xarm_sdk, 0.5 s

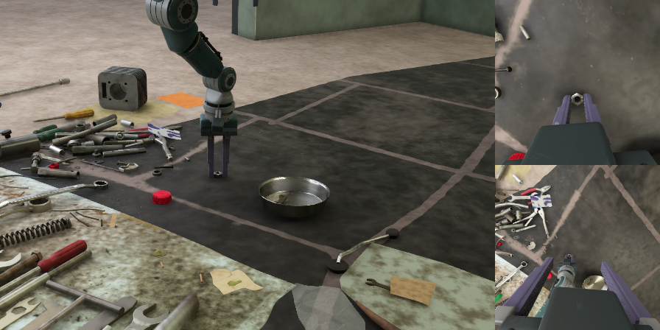R 345 51 386, 0 0 -100, 0 -100 0, 80. L 213 85 16, 9 1 -100, 9 -100 0, 20. Camera -1267 44 624, 93 -2 -37, -1 -100 2
right.set_servo_cartesian([345.0, 51.5, 385.8, 180.0, 0.0, 0.0])
right.set_gripper_position(850)
left.set_servo_cartesian([213.0, 84.9, 16.0, -179.9, -5.1, 5.2])
left.set_gripper_position(213)

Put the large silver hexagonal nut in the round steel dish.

left.set_servo_cartesian([209.1, 82.0, 40.0, -181.3, -4.4, 8.4])
left.set_gripper_position(0)
